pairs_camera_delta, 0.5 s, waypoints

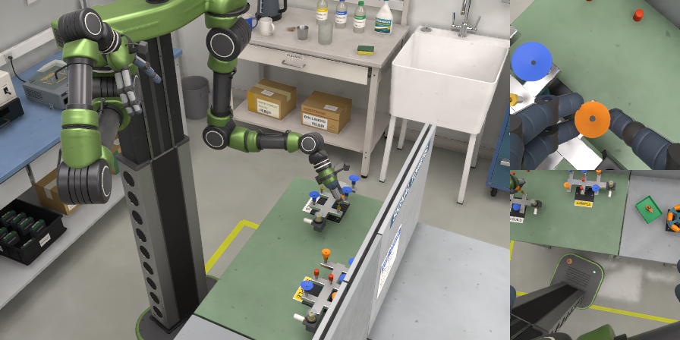R -277 -194 1394, 42 75 51, -24 63 -74, 126, tips 0 -75 146, 12 74 147, -12 74 147. L 303 98 1984, 43 66 61, 16 61 -77, 17, tips 0 17 145, 12 -18 146, -12 -18 146. Base. Camera 2285, -3 -80 -61

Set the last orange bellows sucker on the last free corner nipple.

R: position x=+0 y=+0 z=+0 | L: position x=+0 y=+12 z=+9 rotation rx=-1.4 ry=+0.3 rz=-0.2 grip=-15 thumb thumb_x=+0 thumb_y=-7 thumb_z=-3 index index_x=+0 index_y=+6 index_z=-2 middle middle_x=+0 middle_y=+6 middle_z=-2 | base forward=+0 left=+0 turn_left=+0.0
